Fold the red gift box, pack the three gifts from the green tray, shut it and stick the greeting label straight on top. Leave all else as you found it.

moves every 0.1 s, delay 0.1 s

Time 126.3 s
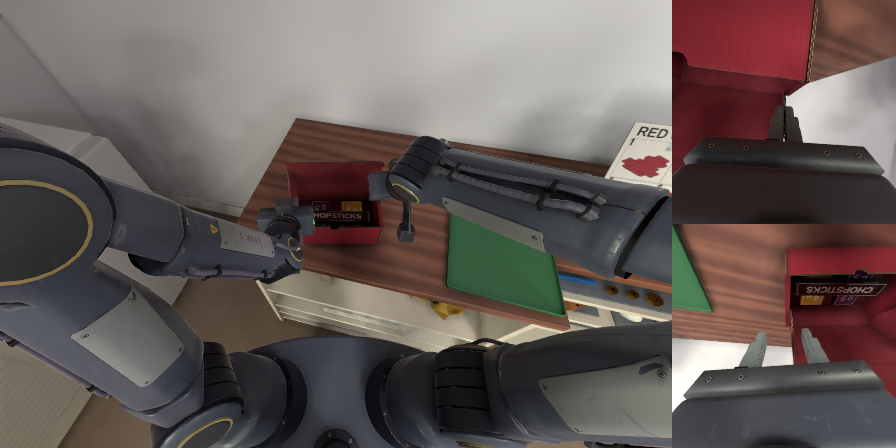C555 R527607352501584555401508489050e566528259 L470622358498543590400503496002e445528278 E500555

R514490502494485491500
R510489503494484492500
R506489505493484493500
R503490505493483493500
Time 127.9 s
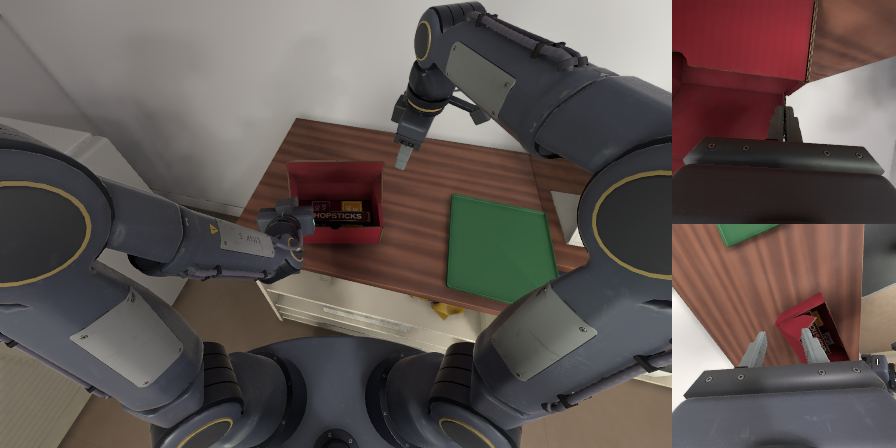C555 R531591363499599514461512409050e549529278 L470622358498543590400503496002e445528278 E500555

R487493506493483498500
R483494506493483498500
R475496505493484498500
R464499503495486499500
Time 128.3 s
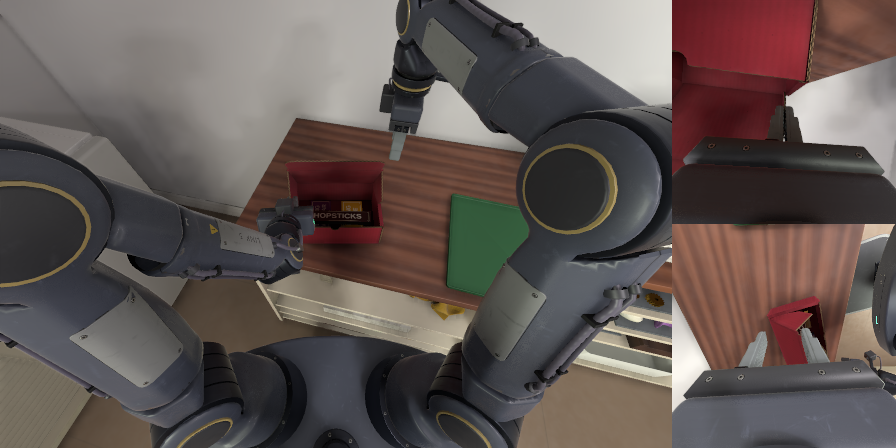C555 R524588366500600503485503401050e542532288 L470622358498543590400503496002e445528277 E500555

R454502500497489500500
R448505497499492500500
R461509491500495500500e480503500
R481512484
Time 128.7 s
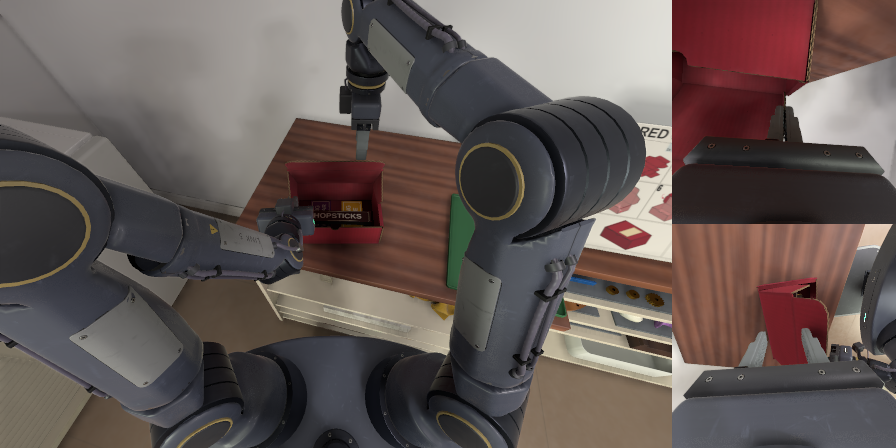C555 R505591364501600500498500400050e533534291 L470622358498543590400503496002e445528277 E500555

R497516481
R500520484
R501526490
R500528497
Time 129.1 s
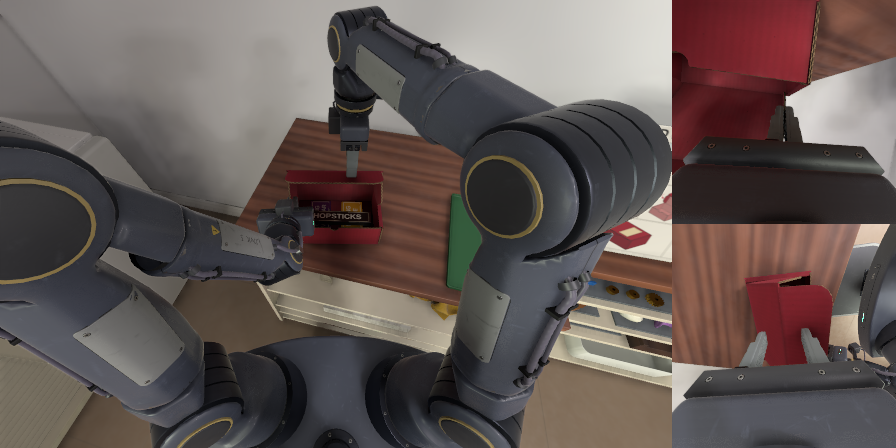C555 R504597359500600500498500400050e534532287 L470622358498542591400504496002e445528278 E500555

R501529501
R501529504502500500500
R501523504
R502511502
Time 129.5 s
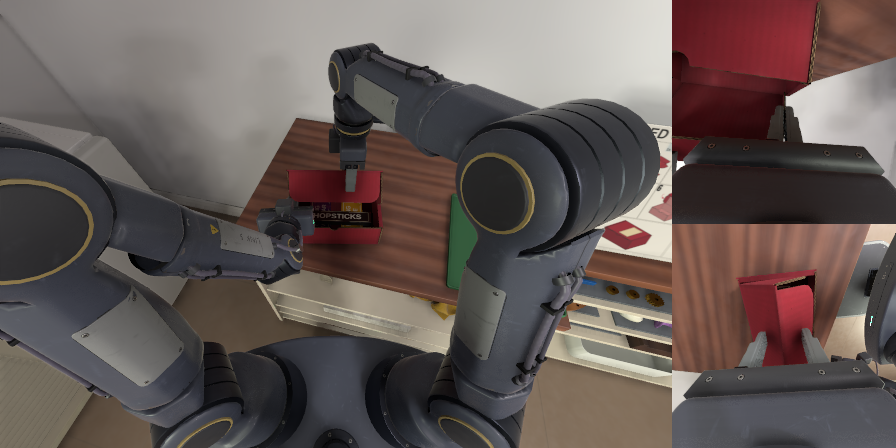C555 R504608360500600501498501400050e534533289 L470622358498543590400504496002e445528278 E500555

hold
L501499499500500500526
R502502500501501500497
R502502500501501500509
hold
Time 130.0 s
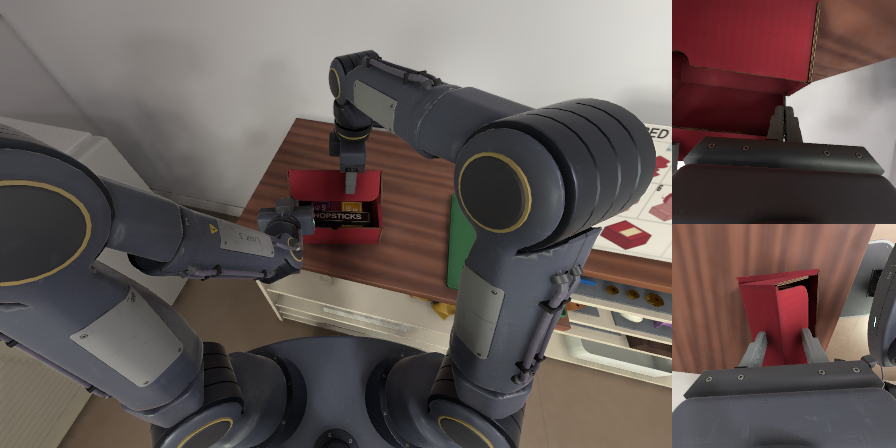C555 R504609360500600502498502400051e534533289 L470622358498543590400504496002e445528278 E500555

hold
hold
R502501500500500499490
L499499493499502501500
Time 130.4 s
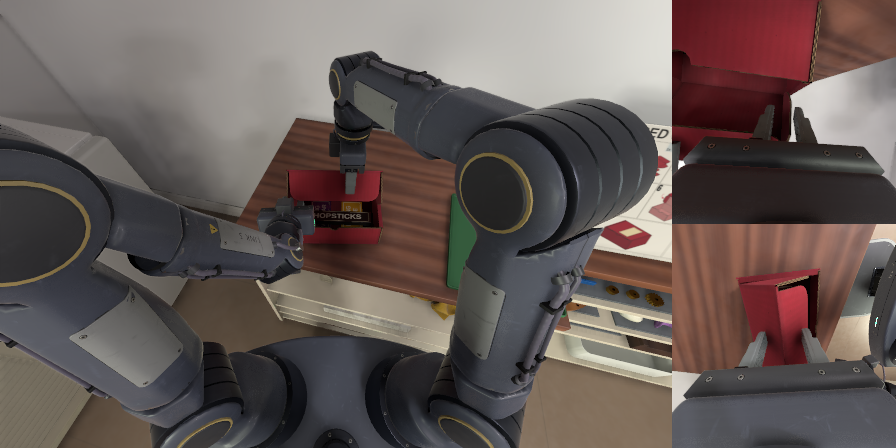C555 R504609360500600502498502400050e534533289 L470622358498543590400504496028e445528278 E500555

R502501500500500500500 L499499485497505503500
R502501499500500500509 L498499480494505504500
L497500480490503502500
R501500498 L490499482486500501500
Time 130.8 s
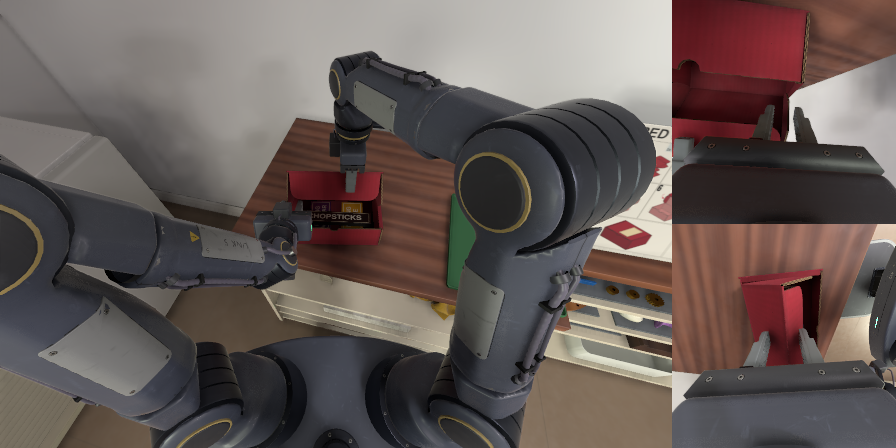C555 R504609360500600502498502400041e534533289 L469622352501548587400500501028e436527270 E500555

L481498486483500501500
R501502499503500500500 L472495491483500500500
R500506496508500500500 L466493495485500500500
R501509492512500500500 L464491496486501501500
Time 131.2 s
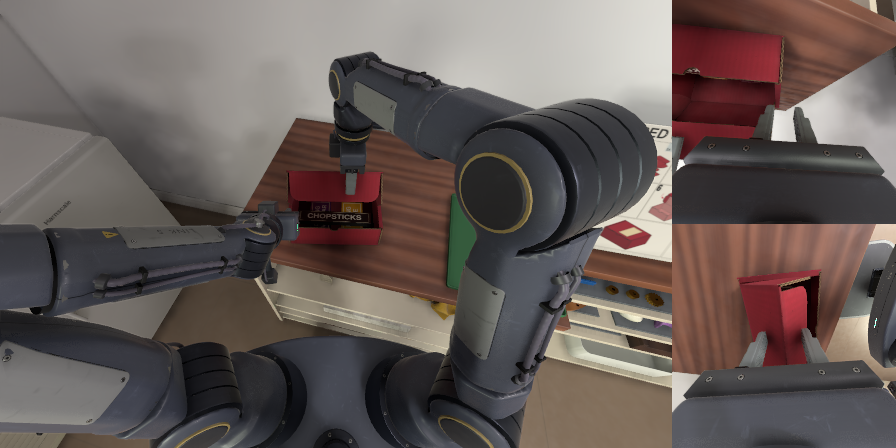C555 R504610360500600504498504400049e535532286 L460620348501567574400500501028e418531258 E500555

R501511490514500500500 L469488498487504503500
R501511490514500499500 L473486500487506505500
R501512491514500499500 L476485501486508506500
R501512492514500500500e501495479 L479486500485509506472
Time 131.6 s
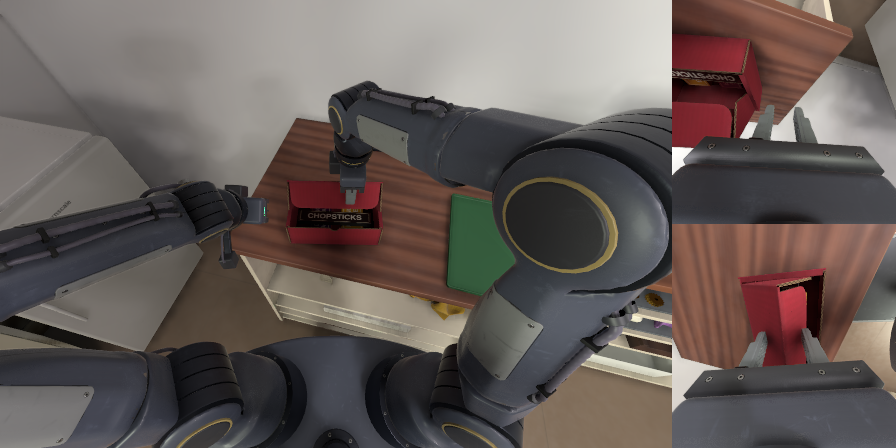C555 R504614356501597524498524403050e538529277 L447615348502580560400497507028e409534252 E500555

R500512492513500500500 L483486499485510506500
R500511492512500500500 L485486499486512506500
R501511493510500500500 L488487499487512506500
R501510493509500500500 L489488499487512505500
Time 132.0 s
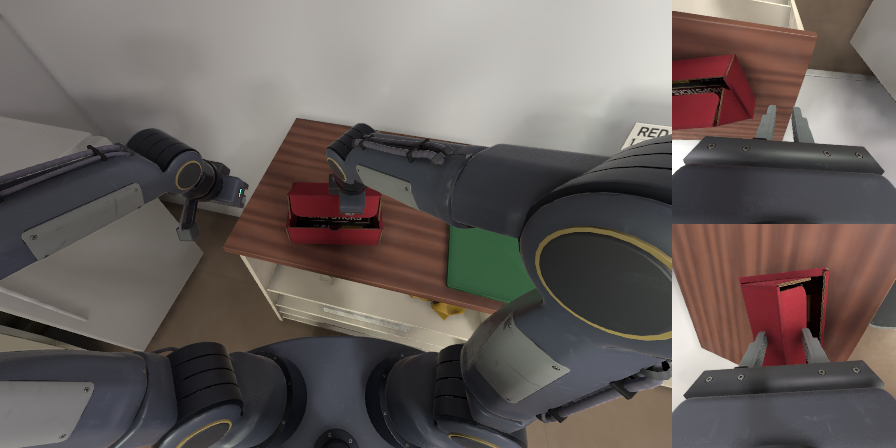C555 R504619354501591541498541409050e538527271 L440610348502590544403492521015e411534253 E500555

R501510493508500499500 L490487499487512505500
R501509493506500499505 L490487499487513505500
R501506492498500500500 L490487498487513505500
R501501491489500500500 L491488498489512504500e524493516
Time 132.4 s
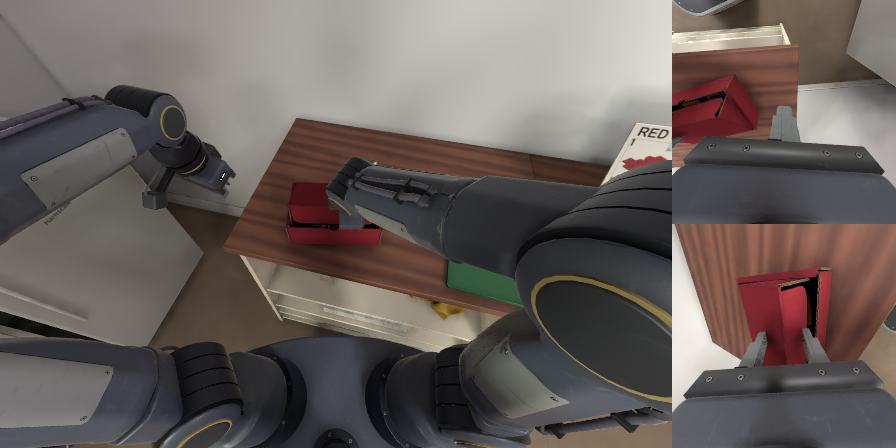C555 R504623352502586552499552414050e534527265 L435605348502597525409492540000e418531258 E500555

R501499491484500500500 L495492499493508503500e518495511
R500498491483500501513 Le508498505
R500502488482500501500 L499500499
R500506488482500501500 L500499499500500500500
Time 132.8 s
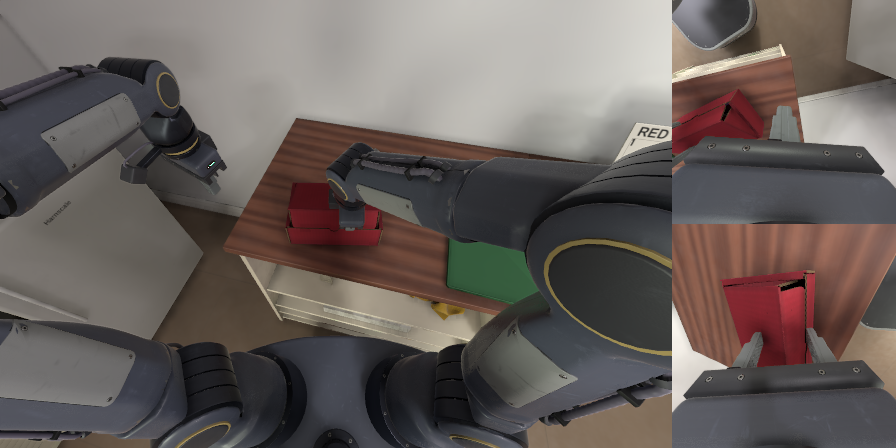C555 R504623348501594535498535406068e538527271 L432602347500599514414493551000e424529263 E500555

R500512489487500500500
R501513493
R501513495
R501512496
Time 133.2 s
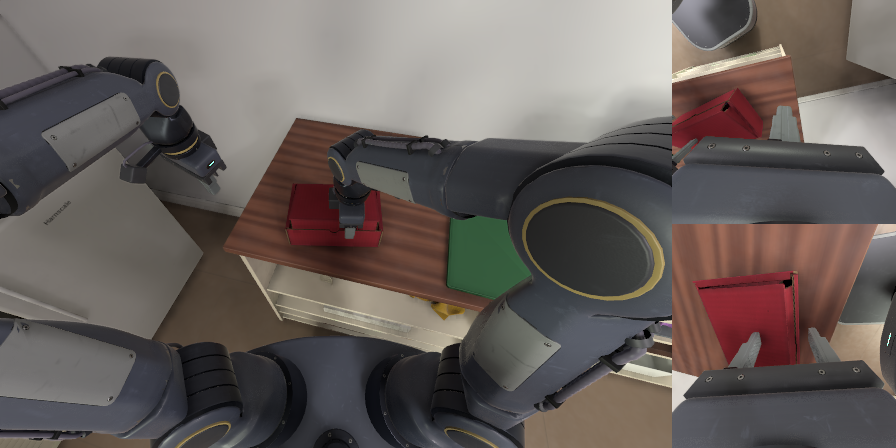C555 R504627345501598518498518402069e538529277 L432602347500599514414493551000e425529263 E500555

R501509497
hold
hold
hold
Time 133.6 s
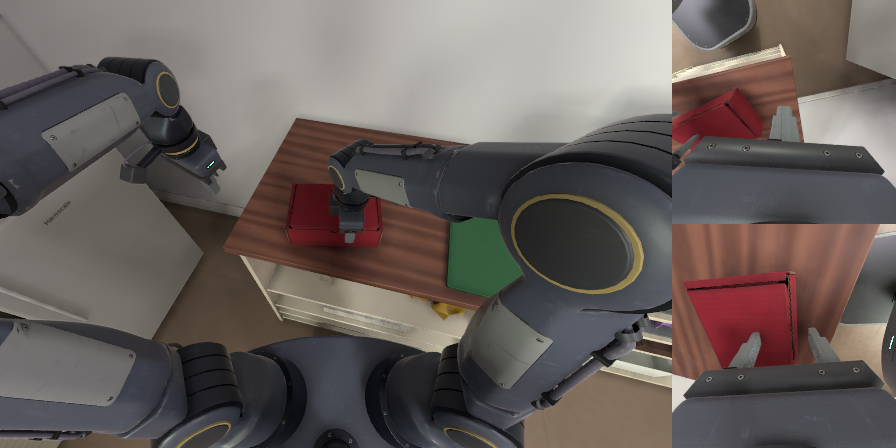C555 R504630344501598518498518402069e537529277 L432602347500599514414493551000e425529263 E500555

R501504498
R501507498
R501507499
R501505499
R501504499
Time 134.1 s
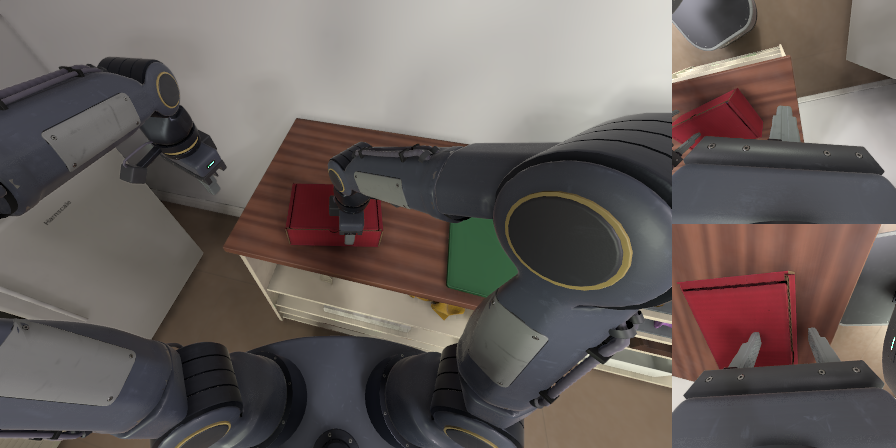C555 R504631344501598518498518402068e536529278 L432602347500599514414493551000e425529263 E500555

hold
hold
hold
R498481501503500500500
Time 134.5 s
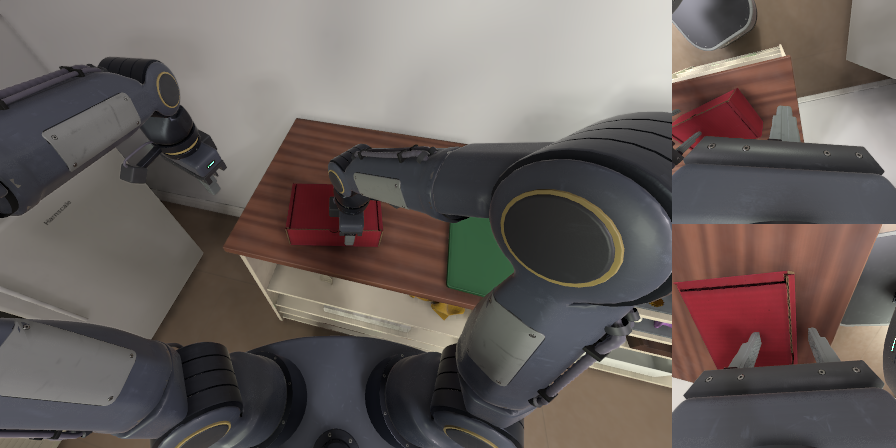C555 R504632344501598518498518402068e536529278 L432602348500599514414493551000e425529263 E500555

R497463503506500500500
R498470502505500500500e515496489
R500488500e514499502
Re514501510
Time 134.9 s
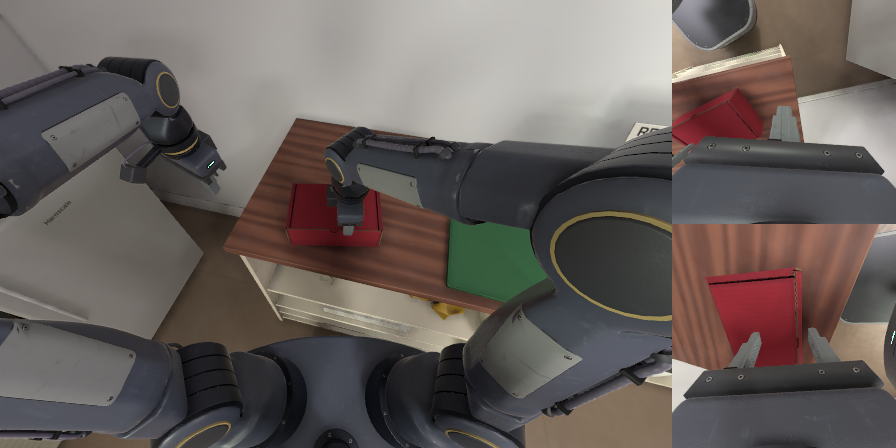C555 R503622345501597524498524403068e541528274 L432602347500599514414493551000e425529263 E500555

Re515502511
Re515503510
Re514503510
Re513503510
